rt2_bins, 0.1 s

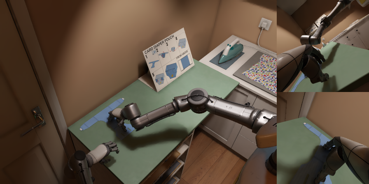R 819 62 15, 2 0 -100, 100 2 2, 104, tips 9 -10 133, 25 112 135, 6 114 135, -11 113 131. L 659 235 62, 0 -53 -85, 0 85 -53, 43, tips 14 -21 134, 25 -80 135, 6 -81 135, -11 -82 131. Base. Camera 102 609 1190, 50 -50 -71, -71 -70 0

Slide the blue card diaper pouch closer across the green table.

0 115 128 128 128 128 128 0 128 128 128 128 128 128 128 128 128 128 128 128 128 128 128 128 128 128 148 128 128 128 128 128 128 128 128 128 128 128 128 128 128 128
